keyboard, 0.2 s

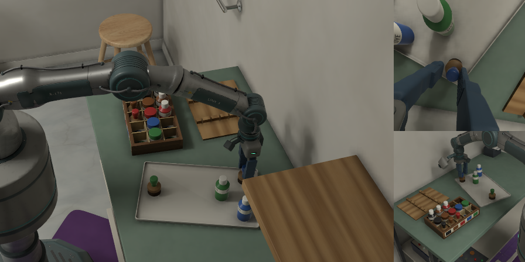R 200 1368 1182, -1 100 -1, -23 1 97, 34. Base. Camera 1432, 3 72 70, 100 -4 0

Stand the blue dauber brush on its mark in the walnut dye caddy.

> s1 x14
